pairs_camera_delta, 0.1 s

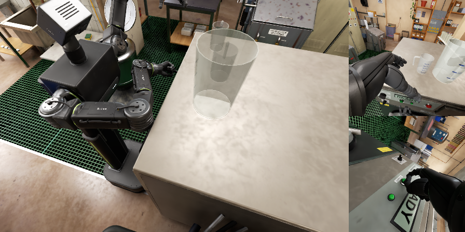R 9 -211 932, 91 39 14, 19 -70 69, 0, tips 28 65 79, 24 92 102, 5 33 54, -8 31 50, -19 31 46. L -5 -435 697, 15 98 13, -98 16 -9, 81, tips 13 10 103, 18 -89 104, 3 -89 105, -11 -90 102, -24 -88 86. Camera 1927, -1 -56 -83

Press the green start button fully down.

R: position x=+2 y=+0 z=-1 rotation rx=+0.1 ry=+0.0 rz=+0.0 thumb thumb_x=+0 thumb_y=+0 thumb_z=+0 index index_x=+0 index_y=+0 index_z=+0 middle middle_x=+0 middle_y=+0 middle_z=+0 ring ring_x=+0 ring_y=+0 ring_z=+0 little little_x=+0 little_y=+0 little_z=+0 | L: position x=+2 y=+1 z=-1 rotation rx=+0.1 ry=+0.0 rz=+0.0
